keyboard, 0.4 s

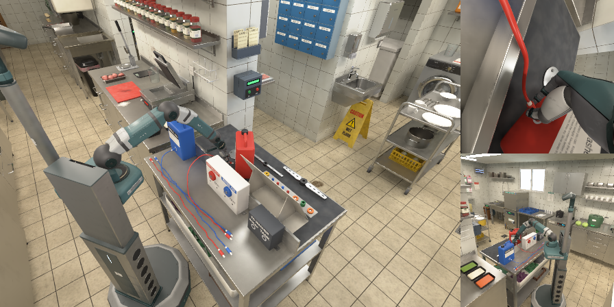R -5 1073 1215, 45 83 -35, 5 36 93, 6, tips 15 29 125, 17 54 126, 7 45 62. Base. Camera 1138, 0 64 77, 100 -1 0

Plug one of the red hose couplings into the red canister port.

> d3 i1 q1 l3 x6 thumb 0 1 0
